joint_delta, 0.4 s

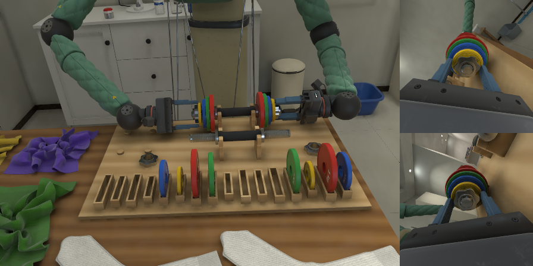R joints 42 31 -84 88 -23 47 -59, 584 106 75, -28 96 0, 50 14 -85, 64. L joints -18 26 12 99 119 -81 16, 510 359 77, 27 -96 0, -35 -10 -93, 64. Torso joints 856. Camera 1484 443 613, -79 -29 -54, -30 95 -7

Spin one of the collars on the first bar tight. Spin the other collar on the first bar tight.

R418483622496373545061500 L486581429500583575975500
